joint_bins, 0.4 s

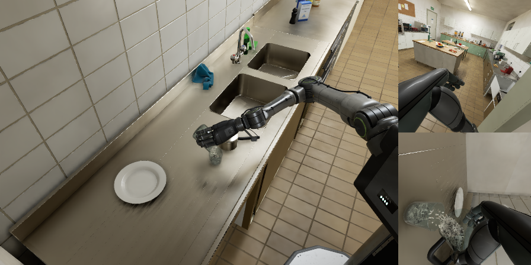R joints -14 69 119 14 -38 -5, 544 -624 130, 53 -63 -57, 80 60 7, 74, tips 18 11 148, 25 103 149, 5 103 149, -14 100 144, -33 100 130. L joints 38 141 142 93 -69 151, 421 411 590, 73 -18 -66, -23 -97 1, 114, tips 18 13 147, 25 -124 148, 5 -124 149, -15 -125 145, -33 -123 122. Torso joints 820. Camera 773 241 1066, -15 -69 -71, -97 23 -2

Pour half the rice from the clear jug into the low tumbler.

130 128 123 131 131 125 132 128 128 128 128 128 128 128 128 128 128 128 128 128 128 128 128 128 128 128 128 128 255 128 128 128 128 128 128 128 128 128 128 128 128 128 128 128 128
